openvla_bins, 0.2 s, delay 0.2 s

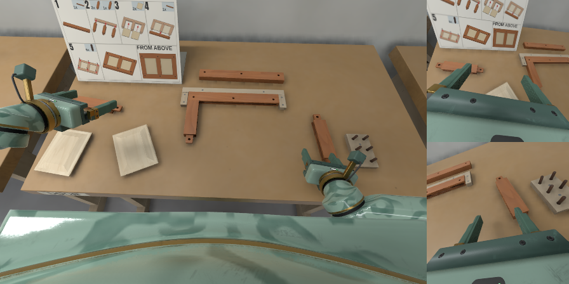R 318 41 610, 16 -47 87, 98 17 -9, 70. L -320 -112 531, 23 -42 87, 96 26 -13, 110. Base. Camera 1470, 0 -47 -88

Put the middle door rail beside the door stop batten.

145 110 135 123 120 115 163 128 128 128 128 128 128 255 128 128 128
